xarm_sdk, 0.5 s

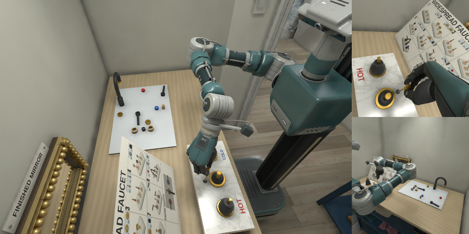R 440 185 148, -18 5 -98, 74 67 -10, 4, tips 15 36 124, 24 58 126, 6 53 124, -10 41 60, -22 40 55. Base. Camera 566 456 717, -7 -67 -74, -99 12 -2
arm.set_servo_cartesian([439.8, 185.4, 148.2, -174.1, -9.0, 131.3])
arm.set_gripper_position(37)
arm.move_thumb(14.7, 36.3, 124.4)
arm.move_index(24.2, 58.2, 126.0)
arm.move_middle(5.6, 52.8, 124.5)
arm.move_ring(-9.7, 41.3, 60.3)
arm.move_little(-21.7, 40.4, 54.6)
base.move(0.0, 0.0, 0.0)

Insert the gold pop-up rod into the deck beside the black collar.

arm.set_servo_cartesian([439.2, 185.5, 141.0, -173.6, -9.2, 131.0])
arm.set_gripper_position(0)
arm.move_thumb(17.0, 41.2, 123.2)
arm.move_index(23.1, 52.9, 125.0)
arm.move_little(-20.7, 40.4, 54.2)
base.move(0.0, 0.1, 0.0)
